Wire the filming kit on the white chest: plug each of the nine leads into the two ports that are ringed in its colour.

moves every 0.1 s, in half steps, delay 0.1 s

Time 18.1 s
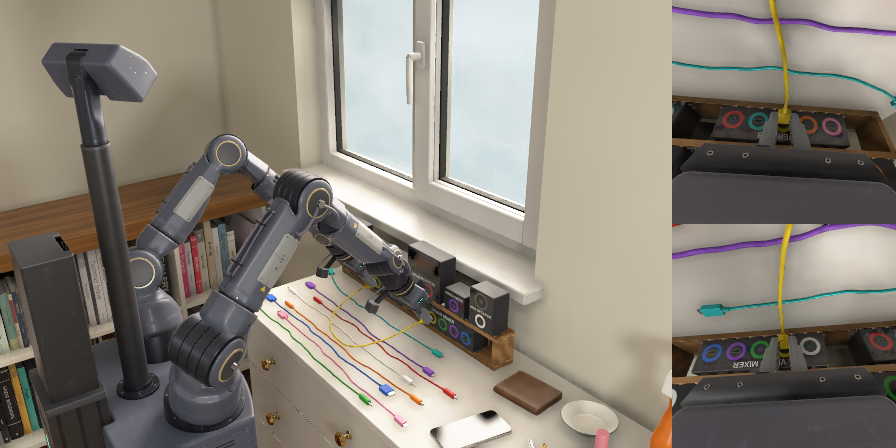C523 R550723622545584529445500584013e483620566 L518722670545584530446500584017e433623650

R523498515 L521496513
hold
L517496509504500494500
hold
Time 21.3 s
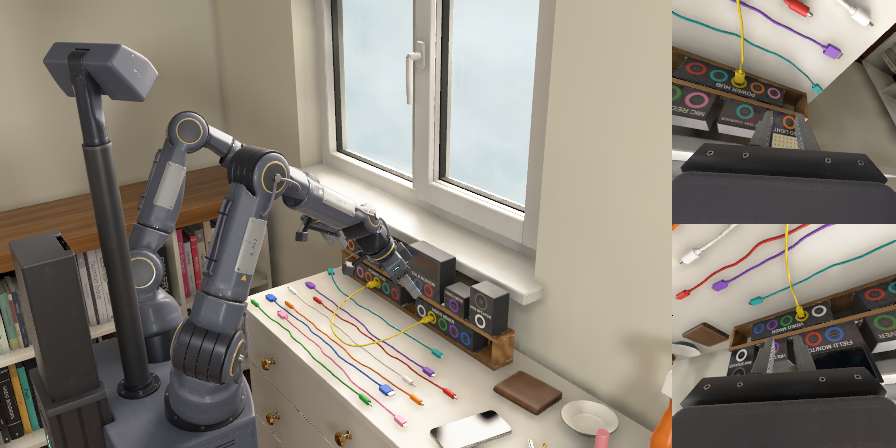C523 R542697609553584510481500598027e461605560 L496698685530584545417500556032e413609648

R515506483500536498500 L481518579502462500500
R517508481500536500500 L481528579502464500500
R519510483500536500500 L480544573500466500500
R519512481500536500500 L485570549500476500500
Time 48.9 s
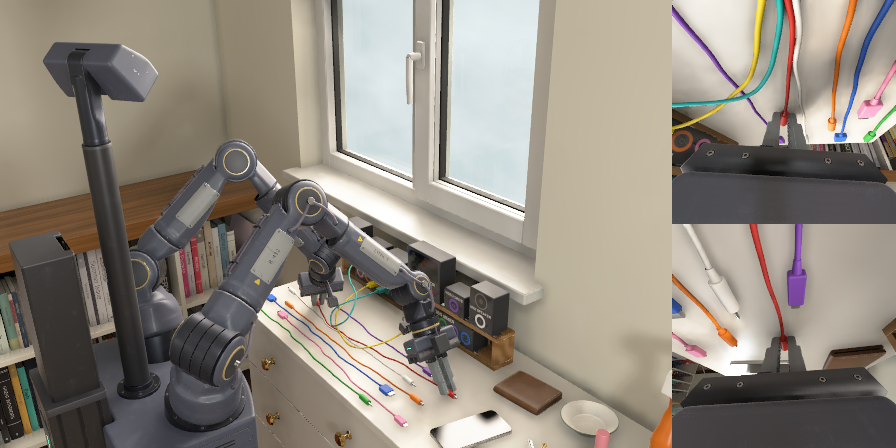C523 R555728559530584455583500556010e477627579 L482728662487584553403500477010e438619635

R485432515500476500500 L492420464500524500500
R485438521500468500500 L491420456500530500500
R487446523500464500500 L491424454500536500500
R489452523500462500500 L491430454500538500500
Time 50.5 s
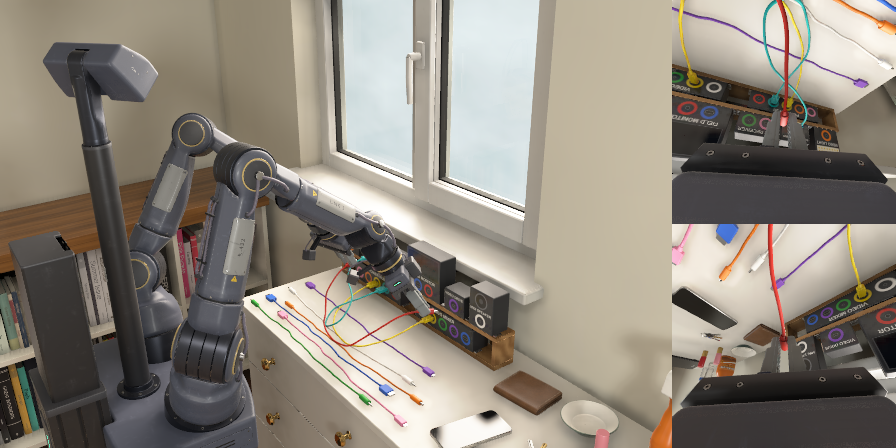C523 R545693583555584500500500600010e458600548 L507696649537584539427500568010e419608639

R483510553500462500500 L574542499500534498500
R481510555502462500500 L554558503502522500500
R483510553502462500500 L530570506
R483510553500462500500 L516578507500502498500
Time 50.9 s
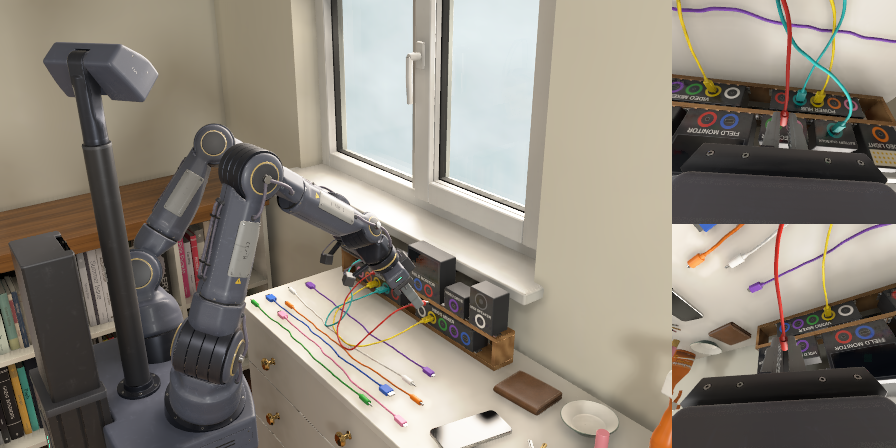C523 R541696596552584517468500595010e463601545 L523706650545584530445500583010e432618643

R483508549500466500500 L510574505
R485506541500474502500 L506564506
R490504527500482500500 L504548504
R495504512500490500500 L502528502
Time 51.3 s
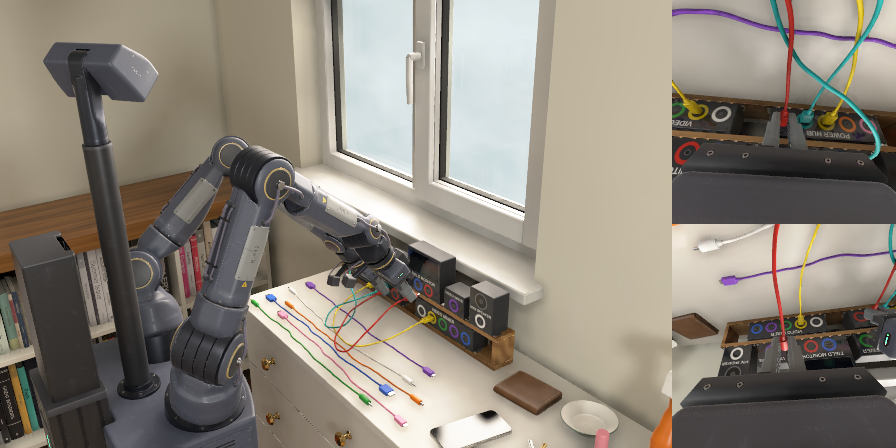C523 R539697605547584527449500586010e467602544 L526720651546584530445500584010e438623642

hold
hold
hold
hold
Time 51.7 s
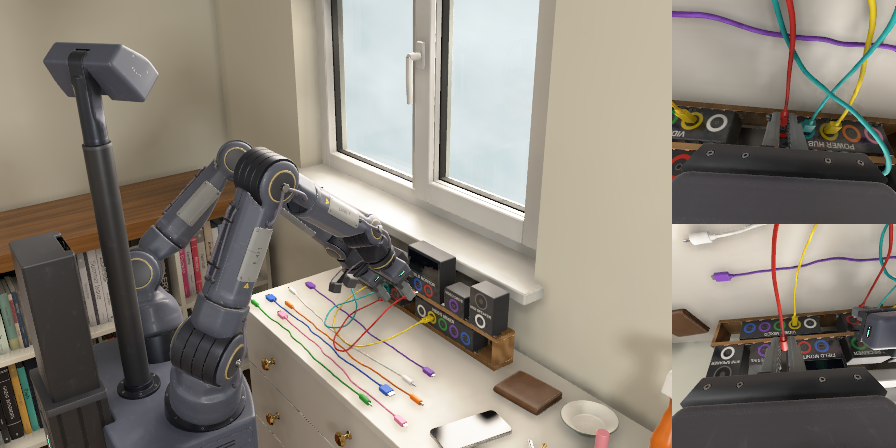C523 R538697607546584529446500584010e468602543 L526723652546584530445500584010e440625642

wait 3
L500500500
L502500502
L504502504
L506502506
L508502505
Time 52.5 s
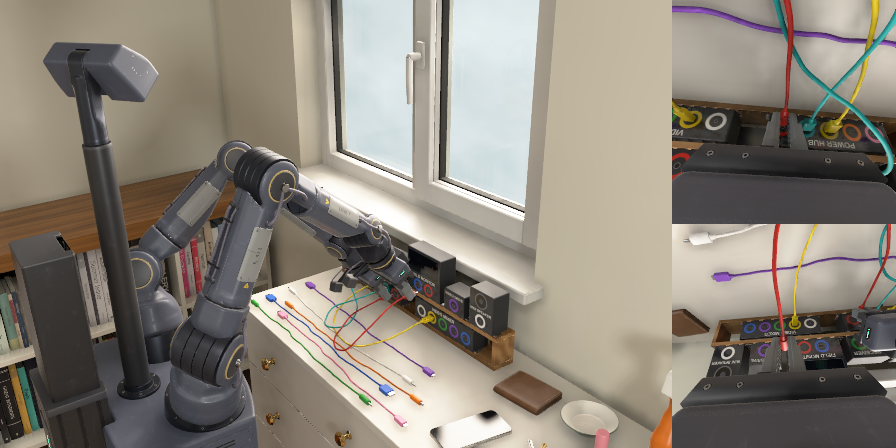C523 R538697607546584529446500584010e468602543 L527723652546584530445500584010e440626642

L508500505e501508512
L508500505e501508512
L508500507502500498500e500506508
L513498509e502504504
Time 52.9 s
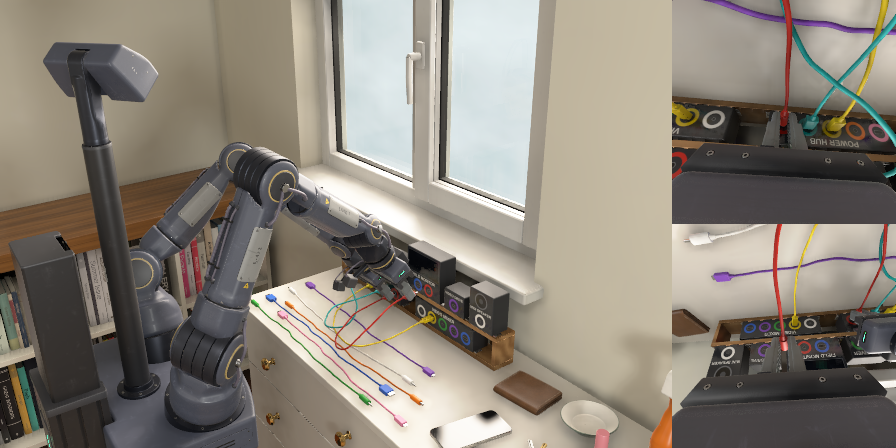C523 R538697607546584529446500584010e468602543 L529723653545584530445500584010e441627644

R498504500 L515498511
L517498511502500496500
L515498511
L515496511
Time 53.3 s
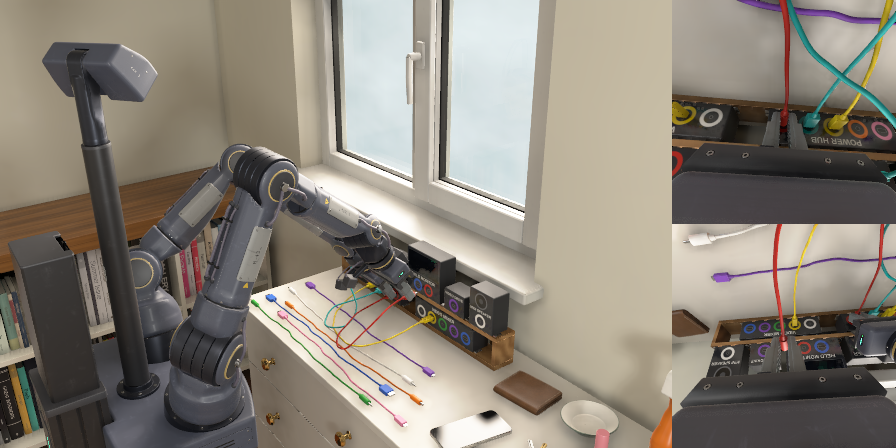C523 R538697607546584529446500584010e468602544 L530723654545584530445500584010e441628645

hold
R500502500 L515496511504500494500
hold
hold
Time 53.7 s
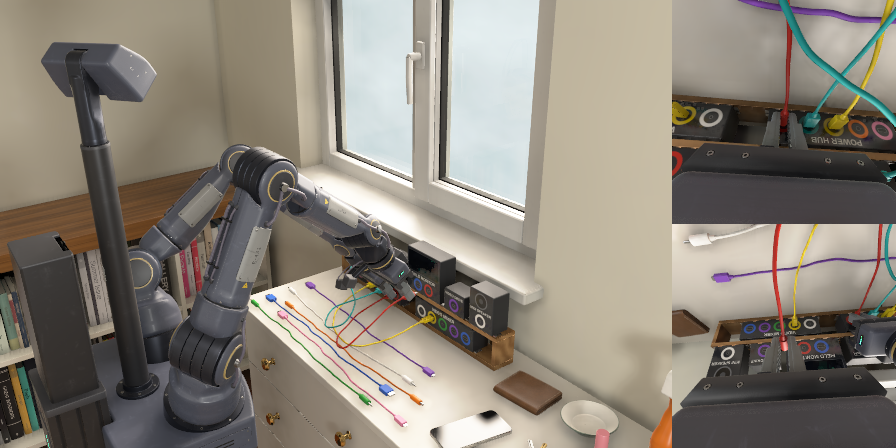C523 R538697607546584529446500584010e468602544 L530723654545584530445500584010e441629645

L504500504502500496500
L496502498500500498500
L494502496
L494502496
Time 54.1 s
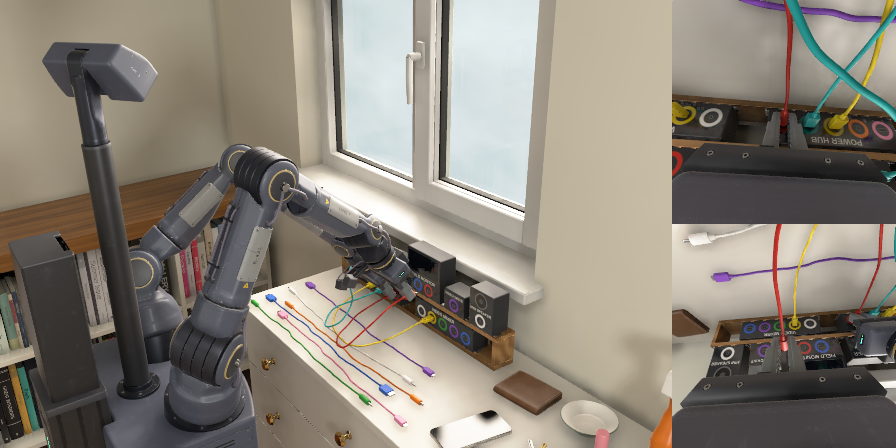C523 R538698607546584529446500584010e468602544 L530723654545584529445500584010e441628644

hold
hold
L498500498500500500500
hold
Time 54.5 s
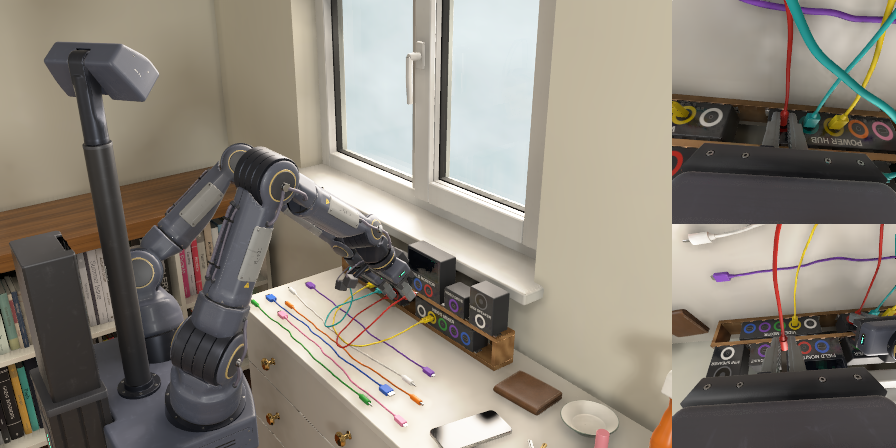C523 R538697607546584529446500584010e468602544 L530723654546584530445500584010e441628644

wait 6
L498500498500500500510
L498500498500500500508
hold
hold
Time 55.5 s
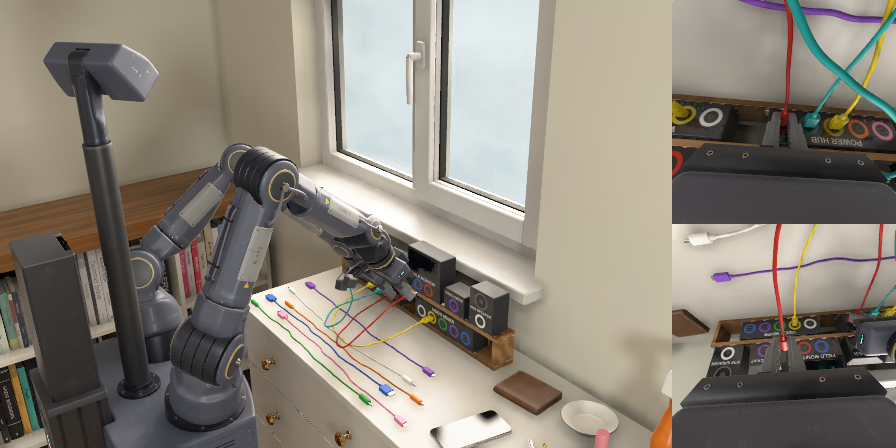C523 R538697607546584529446500584010e468602543 L530723654546584530445500584011e441628644

hold
L490492497
L479474489
L469448482
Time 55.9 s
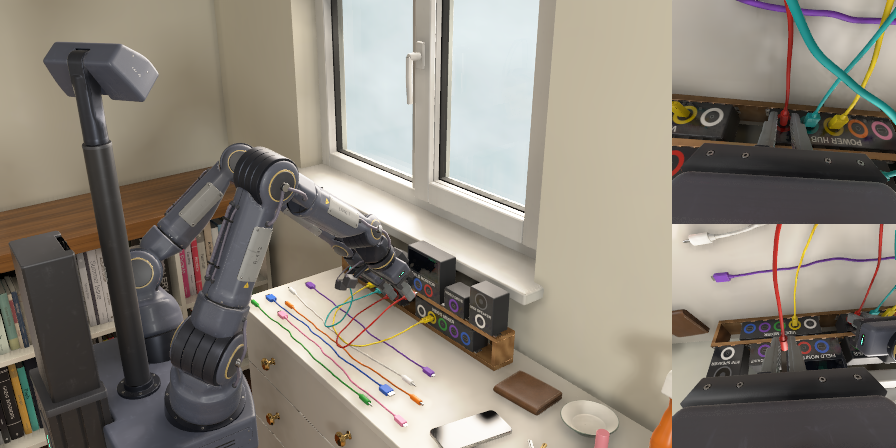C523 R538697607546584529446500584010e468602544 L529722654546584530445500584018e439625644

L464424476
R499502512 L459416481500494502500
R504508534 L451416489500488502500
R512518557 L448440503500478500500
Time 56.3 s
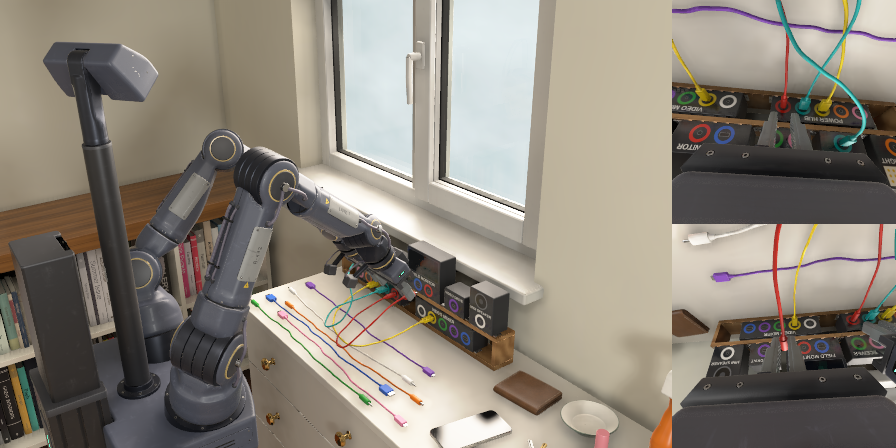C523 R538698608546584529446500584010e469603546 L522705650545584531443500582018e428614642

R519528575 L449474521500468500500
R522536567 L452494529500462500500
R522538539 L452500531500460500500
R517528513 L450500527500460500500
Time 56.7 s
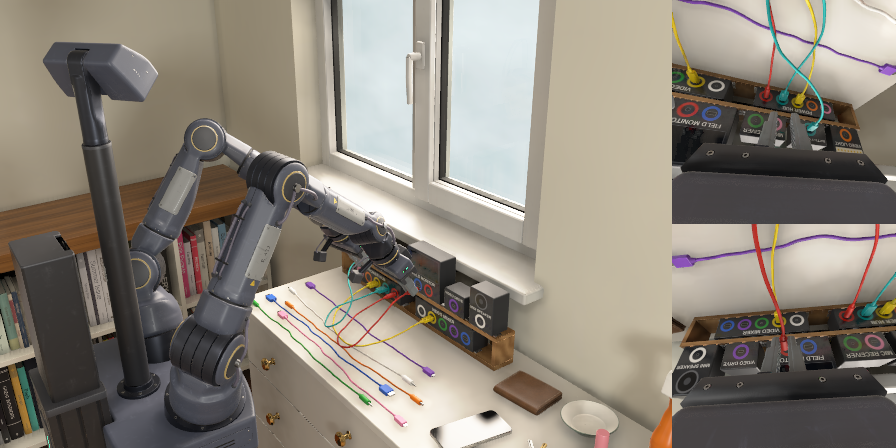C523 R543704622546584529446500584010e474610558 L511699654537584540426500567018e423610639

L448498529500460500500
R500502500 L448498529500462500500e488494501
L450500529500462502500
L452500529500462502500
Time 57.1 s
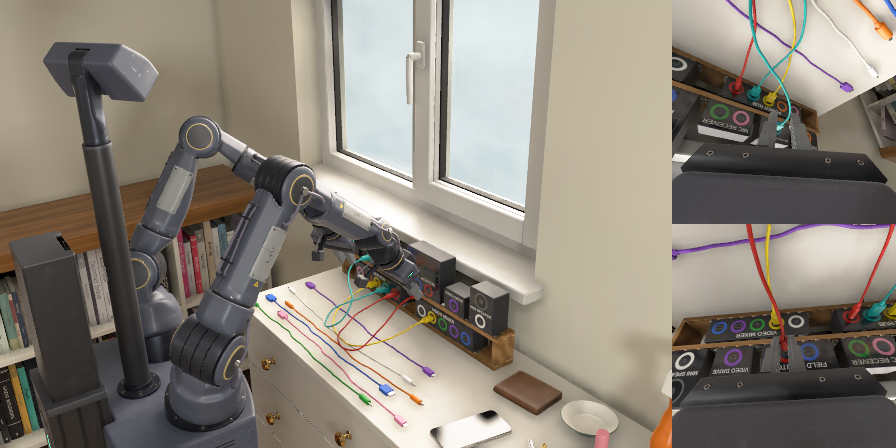C523 R544706623546584530446500584010e475611559 L501699660524584549410500543018e421608638

L452498527502460500500
L450498527502462500500
L448500527500462500500
L448500527500462500500
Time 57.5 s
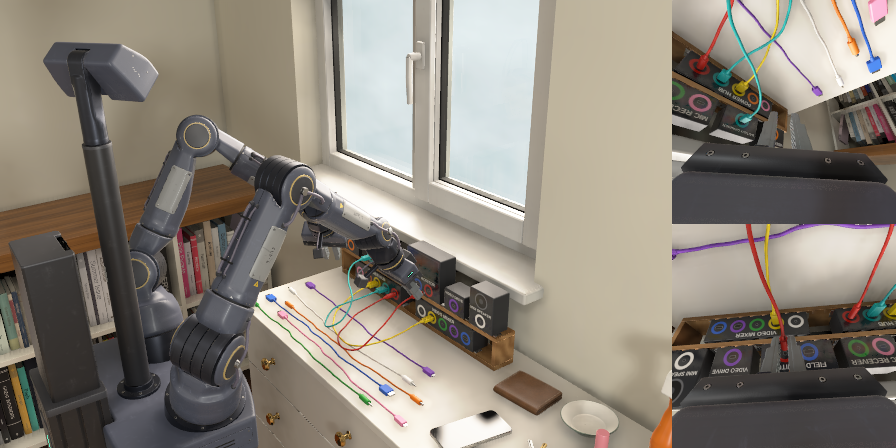C523 R544706623546584529446500584010e475611559 L490698667509584554401500516018e419607637

L450500527500462500500
L451500525500462500500
L449498525500462500500
L449498525500460500500
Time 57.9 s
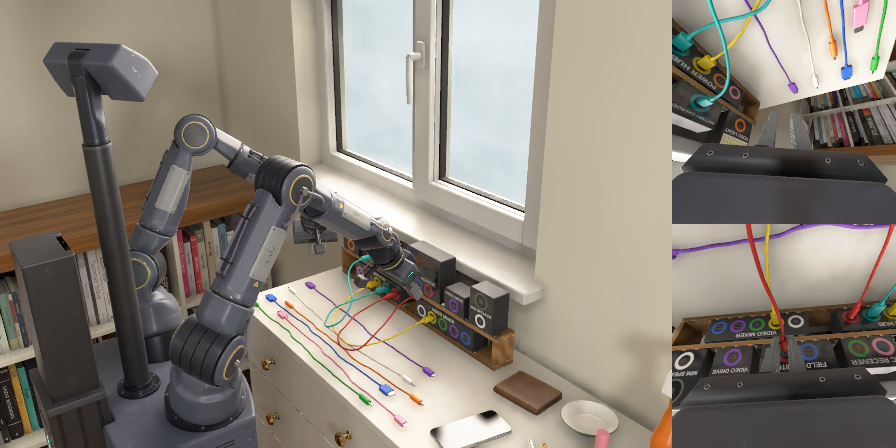C523 R544706623546584529446500584010e475611559 L480698672493584554401500488018e418607638

L449500525500460500500
L451500523500462502500
L451498521500464502500
L459500519500468500500
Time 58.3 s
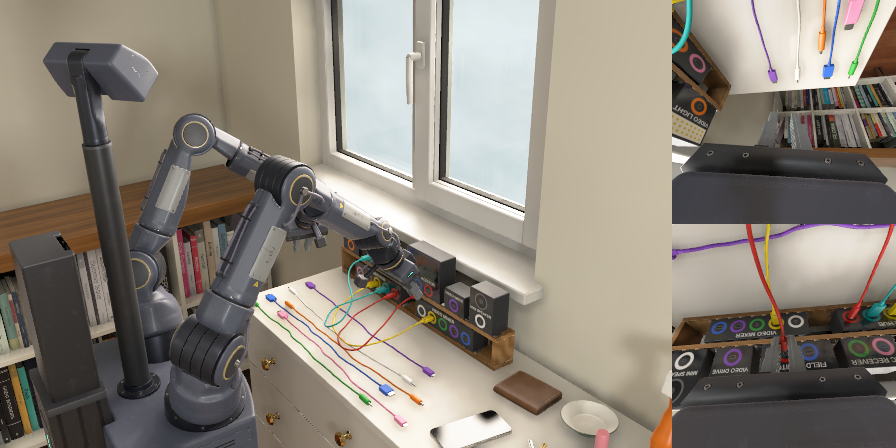C523 R544706623546584529446500584010e475611559 L470697678478584550408500460018e417607639

L469500514500476500500
L480500507500486500500
hold
hold
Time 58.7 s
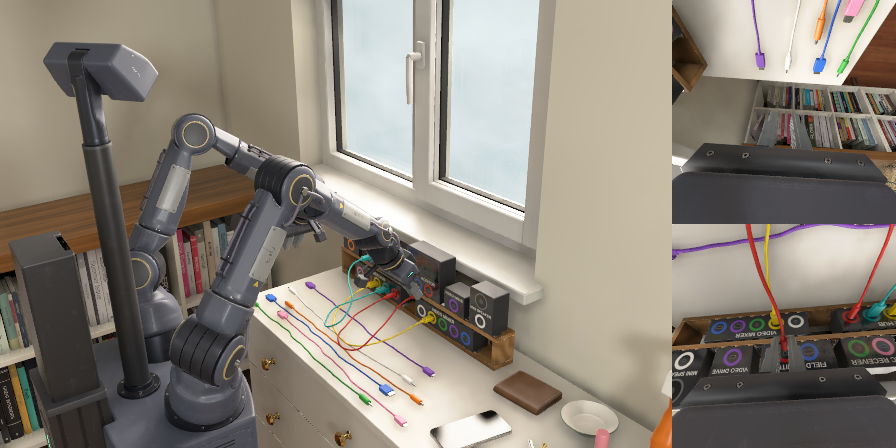C523 R544706623546584529446500584010e475611559 L464697680471584546416500447018e416607640

hold
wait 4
R500500498
R502498500502498500500
R506498504
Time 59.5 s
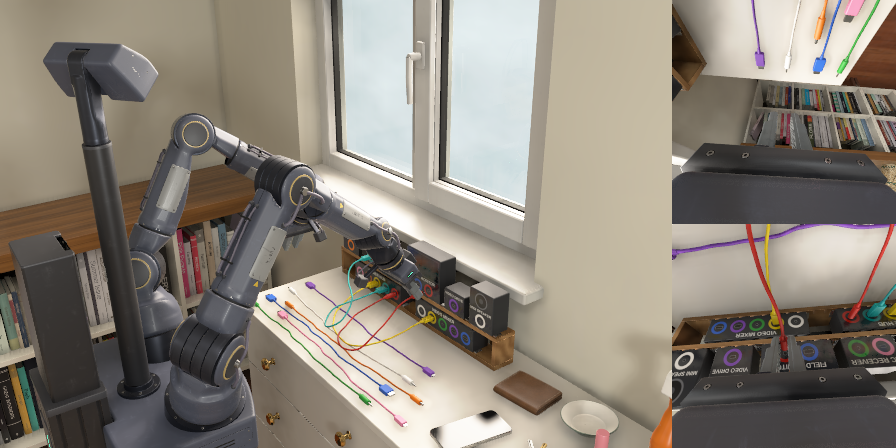C523 R544706623546584530446500584010e475611559 L464697680471584546415500447018e416607640

R508500505
R508502505 L500502498
R508500505
R508500505500500498500
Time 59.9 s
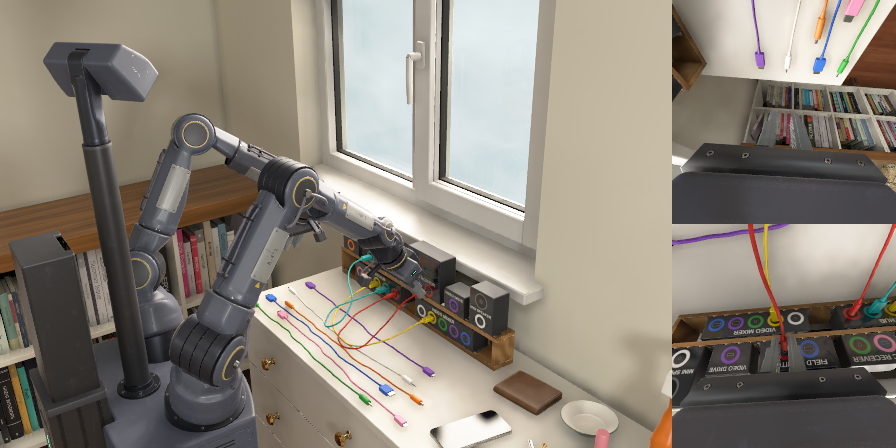C523 R547706624545584530445499584010e477612559 L464697680471584546415500447018e416607640

R510500505
R512498507
R515498509502500498500
R519498511504500496500
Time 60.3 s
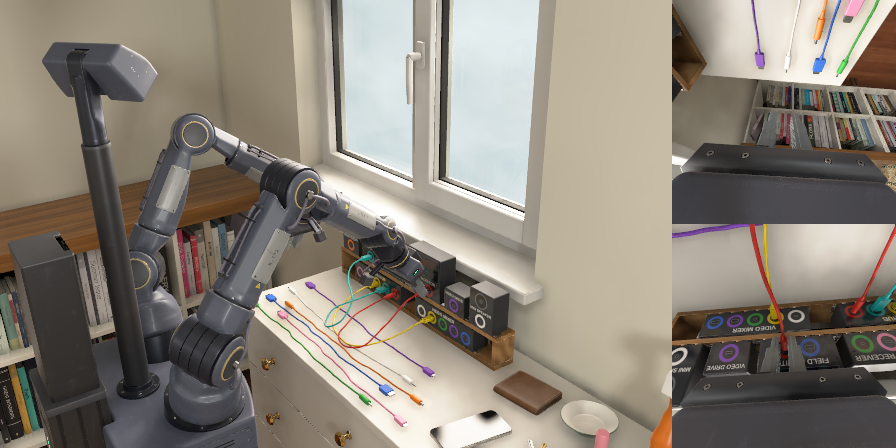C523 R548706625545584530445500584010e478613560 L464697680471584546415500447018e417607640

R519496511
R515496509
hold
hold
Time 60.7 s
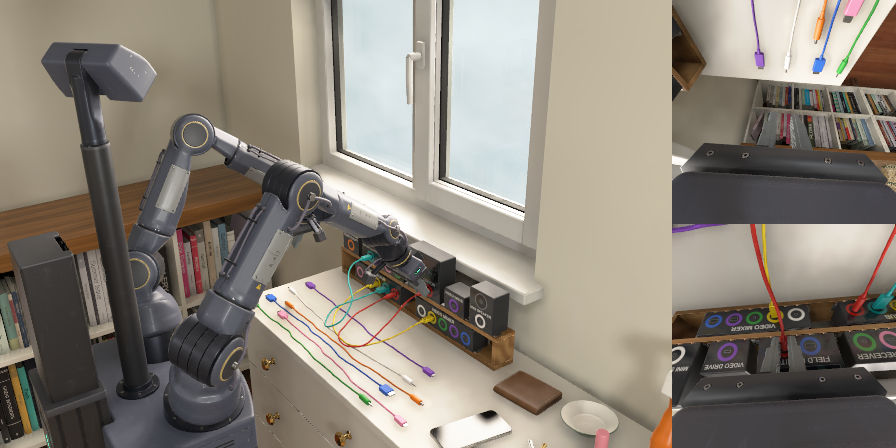C523 R549706626545584529445500584010e479614561 L464697680471584546415500447018e417607640

R504500502504500496500
R496502496502500498500
R494502494
hold
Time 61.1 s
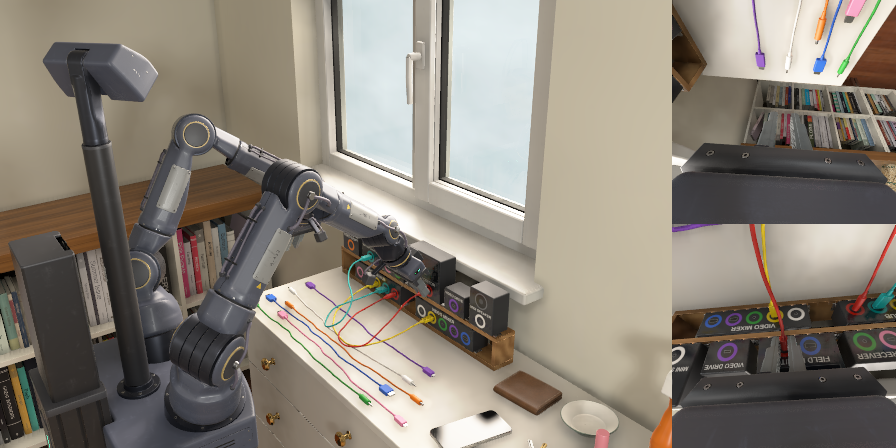C523 R549706626546584530445500584010e478613560 L464697680471584546415500447018e417607640

hold
R494502496500500500510
R494502496500500500508
hold
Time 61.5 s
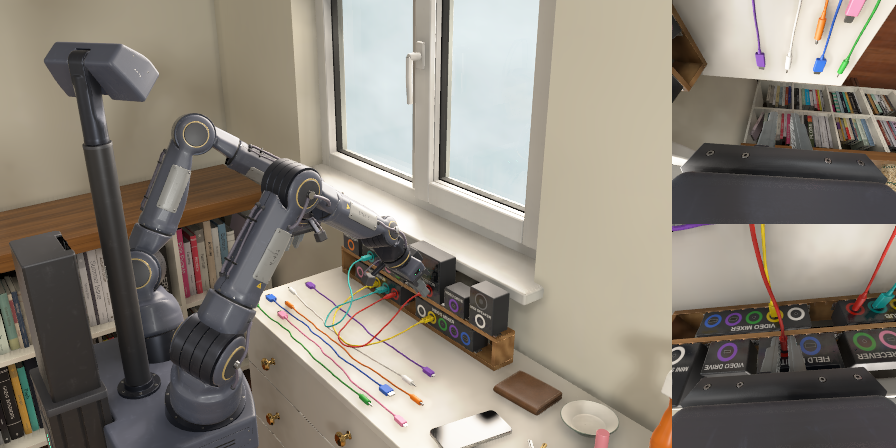C523 R548706626546583530445500584016e477613560 L464697680471584546415500447018e416607640

hold
R498498496 L498504498
R490484493 L498516500504500502500
R481468483500502500500 L498532500508500503500
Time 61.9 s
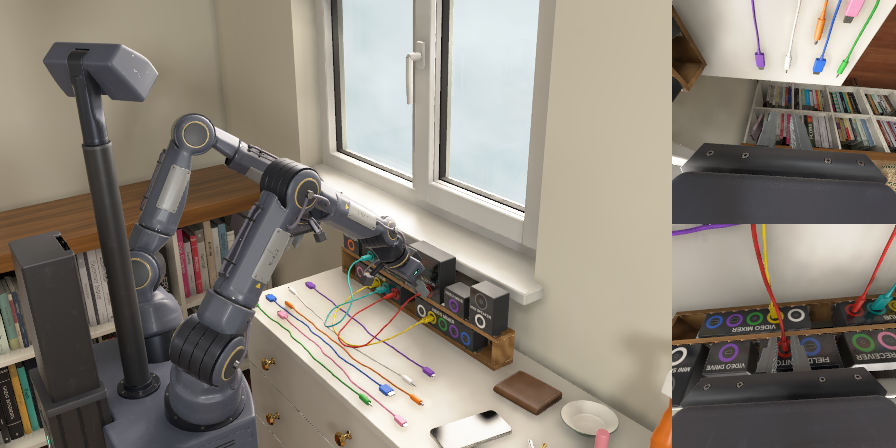C523 R547705625546584530445500584018e477612559 L464698680470583547415500447018e417607640

R478466471500514500500 L498554498512500507500
R481474459500528500500 L498572498515500509500e558532496
R485484457500536500500 L500578500517500511500e564540494
R489488457500538500500 L498574500517500509500e564542490
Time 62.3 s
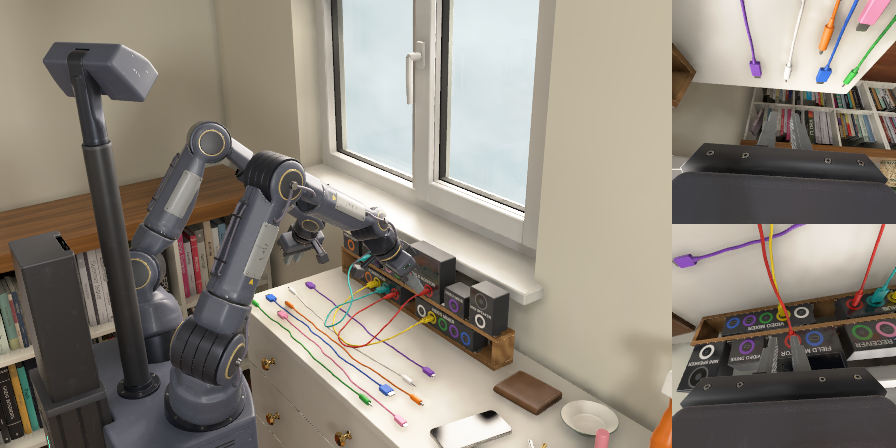C523 R544699617550584522460499592018e468607558 L464712680465576555415499447018e429614639

R489492457498538500500 L500556498512502507500
R489492457500538500500 L498536498508502503500
R489494455500538500500 L498518498504500502500
R489498455500538500500
